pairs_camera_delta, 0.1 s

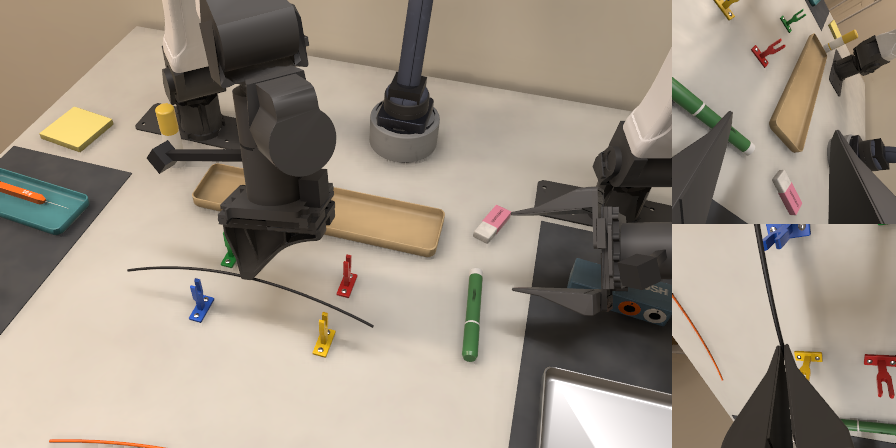R -93 47 670, 7 89 46, 29 -46 84, 3. L 194 28 659, -87 3 49, 0 -100 5, 75. Camera 604, -1 -69 -72

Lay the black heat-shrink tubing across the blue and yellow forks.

R: position x=+1 y=+1 z=-1 rotation rx=-0.5 ry=+0.6 rz=+0.3 grip=-1
